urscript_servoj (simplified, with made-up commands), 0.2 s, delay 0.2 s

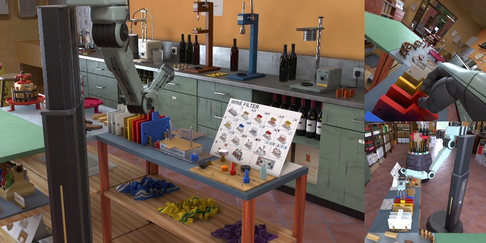R joints -70 30 81 38 -88 -56, 160 633 172, -8 9 -99, -67 73 12, 16, tips 20 38 149, 31 74 150, 8 74 150, -13 48 79. Torso joints 699. Base. Camera 353 -1784 763, 0 96 -27, 100 0 -1
servoj([-1.2195, 0.5312, 1.4167, 0.6658, -1.5384, -0.9693])
rq_move(218)
set_thumb([0.020, 0.038, 0.149])
set_index([0.031, 0.074, 0.150])
set_middle([0.008, 0.074, 0.150])
set_ring([-0.013, 0.048, 0.079])
set_torso([0.699])
set_base([0.000, 0.000, 0.0000])

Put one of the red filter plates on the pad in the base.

servoj([-1.2199, 0.5275, 1.4043, 0.6657, -1.5247, -0.9799])
rq_move(217)
set_base([0.000, 0.000, 0.0003])
